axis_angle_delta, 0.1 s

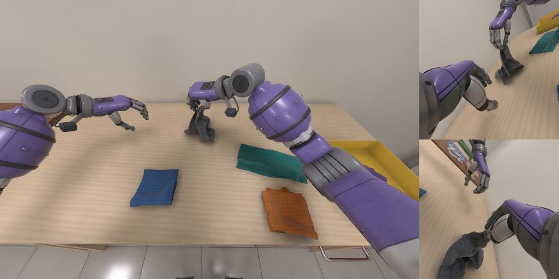R 600 45 984, 38 18 -91, 28 91 30, 0, tips 16 43 122, 21 58 124, 4 57 125, -12 55 122. L 558 260 956, 23 -26 -94, -63 70 -34, 45, tips 15 -17 124, 21 -77 125, 4 -77 125, -13 -78 122. Base. Head 0 48. Camera 172 0 1291, 67 0 -74, 0 -100 0

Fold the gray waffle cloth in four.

right position: -0.7 -0.5 3.2; rotation: 0.79 0.24 -0.57 6.4; thumb: 0.0 0.2 -0.1; index: 0.0 -0.1 -0.1; middle: 0.0 0.0 0.0; ring: 0.0 0.0 0.0
left position: 0.0 0.0 0.0; gripper: 4.5; thumb: 0.0 -0.1 0.0; index: 0.0 0.0 0.0; middle: 0.0 0.0 0.0; ring: 0.0 0.0 0.0
